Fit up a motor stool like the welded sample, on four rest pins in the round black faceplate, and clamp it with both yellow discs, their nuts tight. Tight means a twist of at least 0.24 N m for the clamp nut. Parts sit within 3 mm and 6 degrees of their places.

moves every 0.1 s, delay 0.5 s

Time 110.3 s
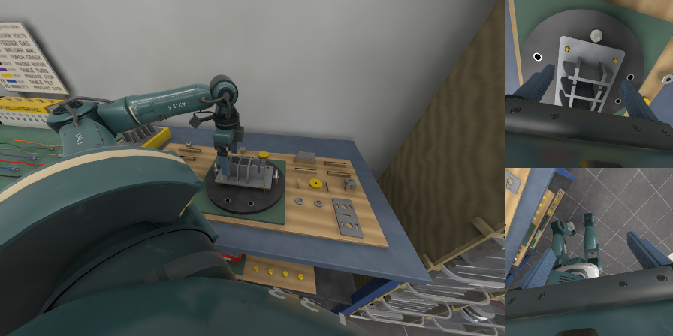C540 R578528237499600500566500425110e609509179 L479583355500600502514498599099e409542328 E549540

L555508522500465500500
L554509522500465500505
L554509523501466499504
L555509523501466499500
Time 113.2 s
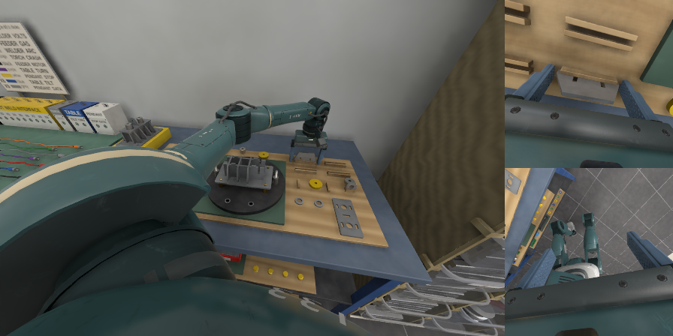C540 R578528237499600500566500425110e609509179 L549607385501600500401501515099e484550347 E549540

hold
L500490500
L500481500
L501477500
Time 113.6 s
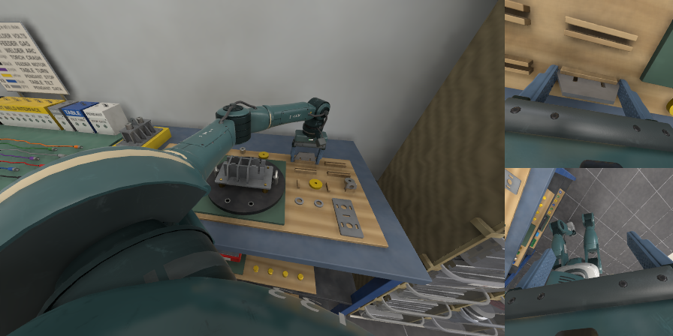C540 R578528237499600500566500425110e609509179 L549607385501600500401501515090e484550347 E549540

L500481500
L500489500
hold
hold
L492495494500508500500
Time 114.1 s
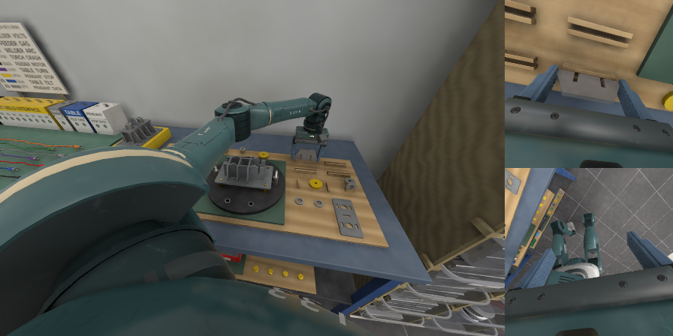C540 R578528237499600500566500425110e609509179 L549603385501600500401501515089e484548347 E549540

L482489487500517500500e471492507
L471482480500526500500
L465479475499532501500
L461477472499536501500
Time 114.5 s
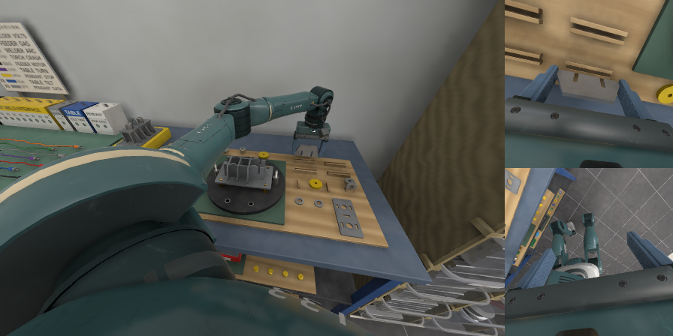C540 R578528237499600500566500425110e609509179 L549599385501600500401501515089e484546347 E549540

L460476472499538500500
L460475472499538500500
L460475471499538501500
L460475471499539501500
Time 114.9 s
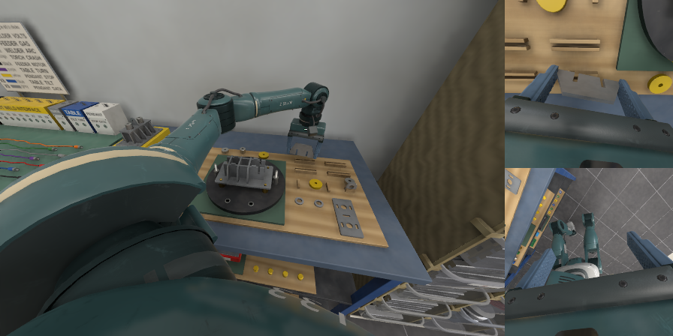C540 R578528237499600500566500425110e609509179 L541594379500600501409500542089e474544349 E549540

L460476471499539501500
L461477472499538501500
L463482474498535500500
L473499481498525500500
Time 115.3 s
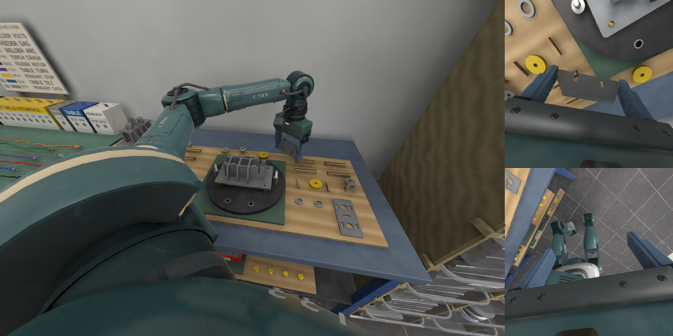C540 R578528237499600499566500425110e609509179 L525584367500600501443499582089e455541350 E549540

L484516489499515501500
L493520495
L498515498500502500500
L500507500
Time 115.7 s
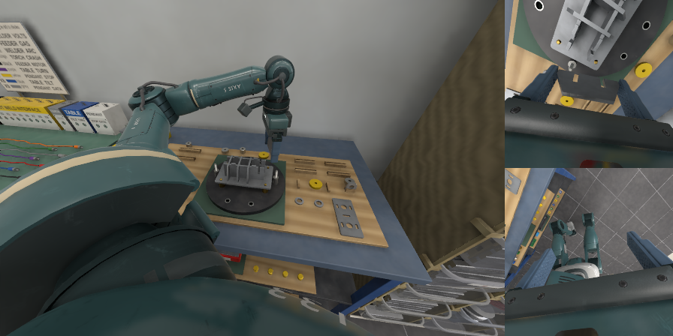C540 R578528237499600500566500425110e609509179 L508575355499600501495499600089e439539346 E549540

L500503500
hold
hold
hold
